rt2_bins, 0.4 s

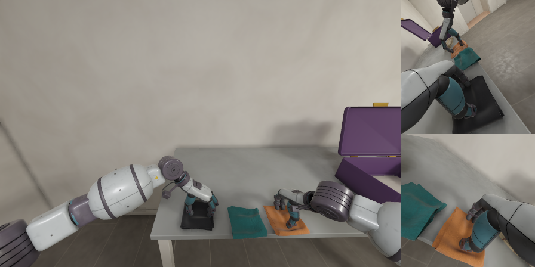R 659 -355 823, 1 0 -100, 100 0 1, 58, tips 22 18 153, 30 97 154, 5 97 154. L 673 1 823, 1 0 -100, 0 100 0, 58, tips 21 -19 153, 30 -97 155, 6 -97 154. Base. Head 0 24. Camera 238 0 1389, 91 0 -41, 0 -100 0

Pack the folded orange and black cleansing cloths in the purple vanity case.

0 128 128 128 128 127 128 128 127 128 128 127 129 129 129 129 128 128 132 127 127 129 128 128 128 128 128 128 127 128 128 127 128 128 128 128 128 128
